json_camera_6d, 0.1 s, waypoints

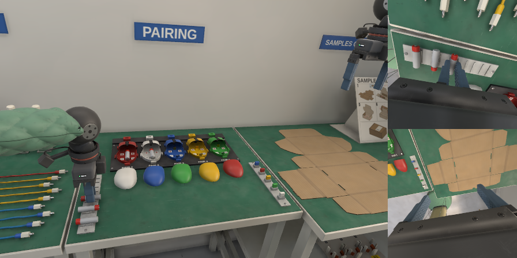R 479 -124 694, -8 89 44, 96 -5 27, 110. L -276 177 657, -7 89 45, -24 -45 86, 13. Base. Camera 494, 8 -89 -45
{"right": {"position": [0.479, -0.124, 0.694], "rotation": [-0.266, -0.448, 0.853, 0.961, -0.051, 0.272], "gripper": 0.110}, "left": {"position": [-0.276, 0.177, 0.657], "rotation": [-0.967, 0.044, -0.251, -0.243, -0.451, 0.859], "gripper": 0.013}, "base": [0.000, 0.000, 0.000]}

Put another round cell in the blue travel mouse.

{"right": {"position": [0.479, -0.124, 0.693], "rotation": [-0.266, -0.449, 0.853, 0.961, -0.051, 0.272], "gripper": 0.110}, "left": {"position": [-0.273, 0.159, 0.651], "rotation": [-0.967, 0.044, -0.250, -0.243, -0.452, 0.858], "gripper": 0.000}, "base": [0.000, 0.000, 0.000]}
